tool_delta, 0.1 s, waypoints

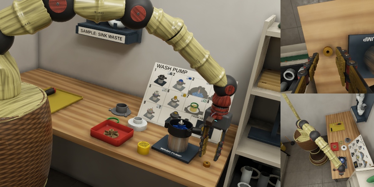R 337 607 1022, -1 100 0, -84 -1 54, 42. Base. Camera 666, 4 36 93, 99 -11 0

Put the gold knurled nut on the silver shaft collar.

R500500525500500501500 B500499500
